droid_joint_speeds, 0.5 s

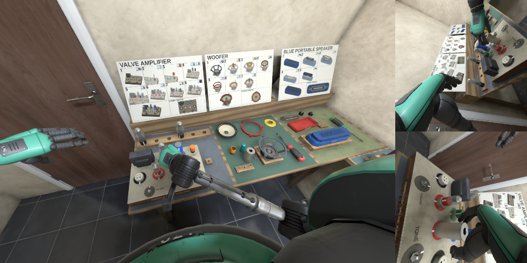R joints 10 19 -52 125 -11 -79 -3, 374 -6 124, 39 -32 -86, 65 76 1, 55, tips 14 12 124, 24 82 125, 6 82 125, -10 40 66, -22 39 60. L joints -11 47 25 116 92 -68 -76, 432 333 240, 52 -7 -85, -28 93 -24, 96, tips 15 12 123, 21 -106 124, 4 -106 125, -13 -107 122, -28 -104 102. Torso joints 365. Base. Head -14 46. Camera 90 -20 602, 66 -17 -74, -25 -97 1

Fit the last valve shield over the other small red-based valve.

[0.05, 0.18, 0.31, 0.27, 0.34, -0.16, -0.18, 0.40, 0.000, 0.000, 0.000, 0.000, 0.000, 0.000, 0.000, 0.000, 0.000, 0.000, 0.000, 0.000, 0.000, 0.000, 0.000, 0.00, 0.00, 0.00, 0.00, 0.00, 0.00, 0.00, 0.00, 0.000, 0.000, 0.000, 0.000, 0.000, 0.000, 0.000, 0.000, 0.000, 0.000, 0.000, 0.000, 0.000, 0.000, 0.000, 0.000, 0.000, 0.000, 0.000, 0.00, 0.00]
